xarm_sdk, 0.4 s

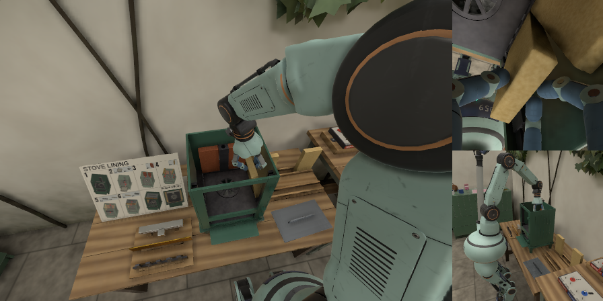R 388 35 376, -8 -27 -96, 0 -96 27, 27, tips 0 -29 146, 10 14 142, -10 14 142. Base. Head -10 49. Camera 48 196 875, 64 -12 -76, -18 -98 0
arm.set_servo_cartesian([388.1, 35.0, 376.4, 164.2, 4.4, -1.2])
arm.set_gripper_position(159)
arm.move_thumb(0.0, -29.2, 145.8)
arm.move_index(10.5, 13.9, 141.6)
arm.move_middle(-10.2, 13.9, 141.5)
base.move(0.0, 0.0, 0.0)
head.move(-10.4, 49.1)

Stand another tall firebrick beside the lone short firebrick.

arm.set_servo_cartesian([390.0, 34.1, 382.4, 157.0, 1.0, -0.2])
arm.set_gripper_position(175)
arm.move_thumb(0.0, -29.1, 145.8)
arm.move_index(14.5, 14.9, 142.6)
arm.move_middle(-14.2, 14.9, 142.5)
head.move(-10.6, 49.1)
